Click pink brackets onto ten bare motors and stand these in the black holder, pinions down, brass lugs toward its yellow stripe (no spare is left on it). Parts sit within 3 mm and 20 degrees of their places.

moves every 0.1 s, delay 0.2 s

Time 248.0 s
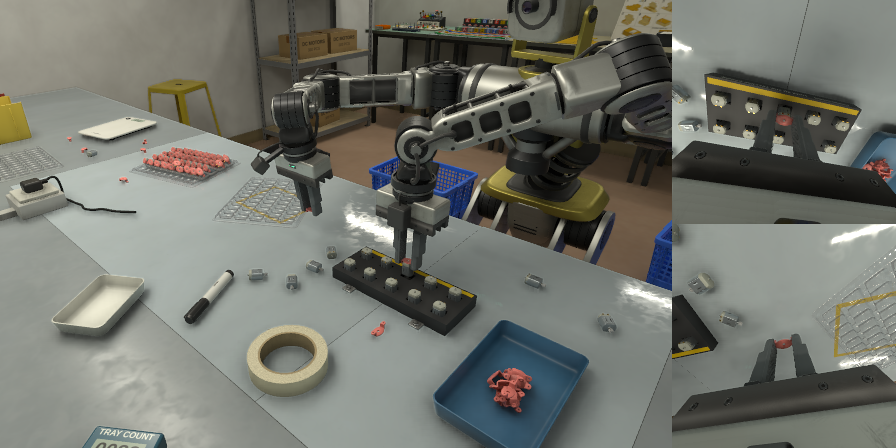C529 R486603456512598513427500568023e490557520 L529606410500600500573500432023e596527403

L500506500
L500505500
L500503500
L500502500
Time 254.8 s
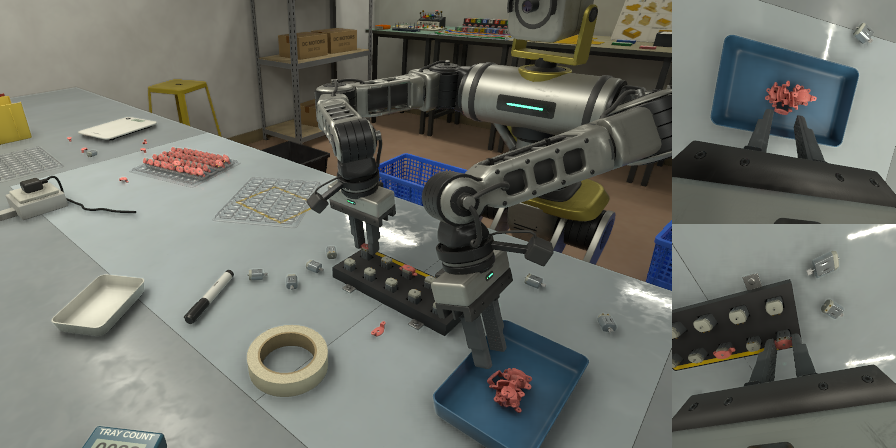C529 R512607427512598513427500568023e499557491 L549608357528592472427501431031e601542393

L500503500
L500501500
hold
hold
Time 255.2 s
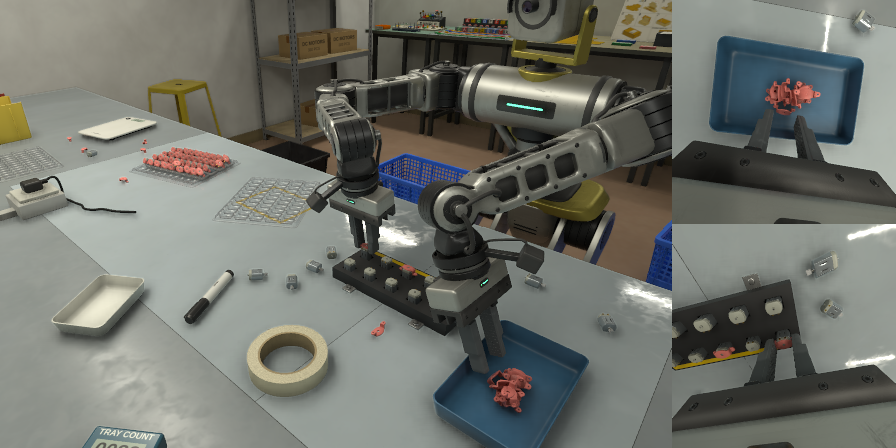C529 R512607427512598513427500568023e499557491 L549610357528592472426502433031e600543393

R500498499 L501502500
R500496500500498500500 L501506499
R500493500499493501500 L502510498499500500500e502509496
R501492501499486501500 L502511498e504511495
R501494501500472500500 L502509498
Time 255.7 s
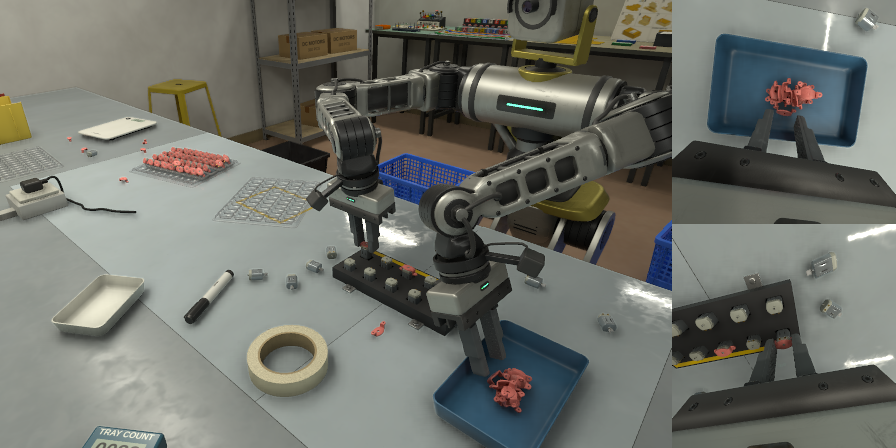C529 R512606427511599513424500565023e499556491 L549612357528592472426502433031e601544393

R500497500500459500500 L501507499
R499499500500451500500
R499500500500447500500 L501502500500500500469
R500500500500445500500
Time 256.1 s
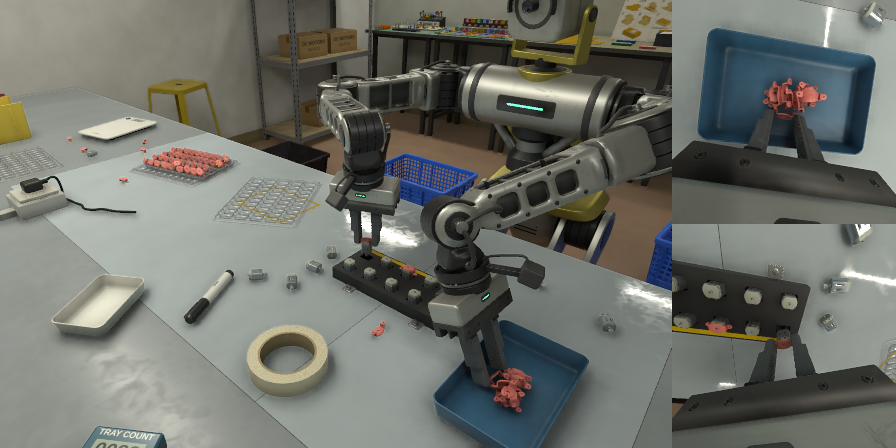C529 R512604427503599516401500517023e500554489 L550615357528591471426502433031e601547392

R500500500500445500500
R499500500500445500500
R499501500500445500500
R499500499500445500500
